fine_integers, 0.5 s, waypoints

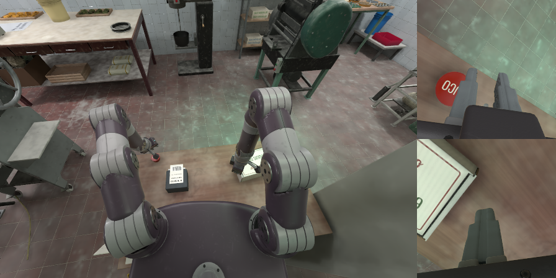R 355 -151 146, 0 0 -100, -91 41 0, 0. L 538 341 107, 50 -1 -87, 49 -82 29, 24. Base. Head 0 54. Camera 17 1 916, 58 0 -81, 0 -100 0
35480,-15067,14646,-17082,26330,-31,0,53768,34065,10717,27610,8523,7352,2400,0,0,0,5,9487

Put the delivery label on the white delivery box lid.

35441,-15050,14641,-17079,26326,-9,0,54491,30983,11102,20557,4809,8250,2400,0,2,1,-24,9485
